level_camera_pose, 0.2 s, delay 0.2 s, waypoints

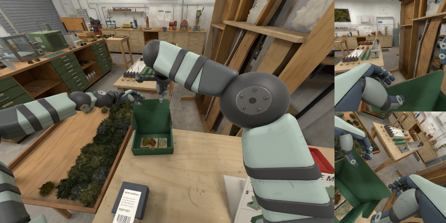R -28 312 430, 1 99 -14, -4 14 99, 65, tips 13 1 105, 17 78 106, 3 79 105, -10 79 102. L -142 372 483, 75 66 10, 6 9 -99, 36, tips 13 -15 104, 18 -63 106, 3 -64 105, -10 -64 102. Base. Head 0 43. Camera 664, 0 68 73, 100 0 0
R493578357501599486496514599065t500500500i500500500m500500500r500500500 L464593371575566510506509401036t500500500i500500500m500500500r500500500 B500500500 E500500

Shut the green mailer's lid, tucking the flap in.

R493578358501599486496514599066m500501500 L466595371574566510505510401036r500501500 E501498
